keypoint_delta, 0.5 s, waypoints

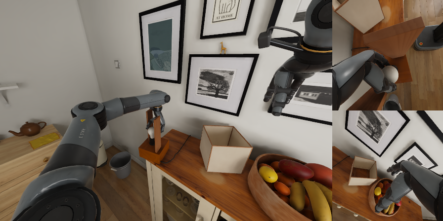R 311 115 298, 0 100 0, 59 0 81, 96, tips 17 -13 122, 29 106 123, 6 107 125, -18 107 121. L -85 407 589, -59 81 -7, -81 -58 6, 51, tips 17 -11 124, 27 -79 125, 6 -78 125, -13 -42 58. Camera 585, 0 41 91, 100 0 0

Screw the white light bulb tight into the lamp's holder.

R500500500 L499504520513489414487498510t500503500i500497500m500495500r500500503
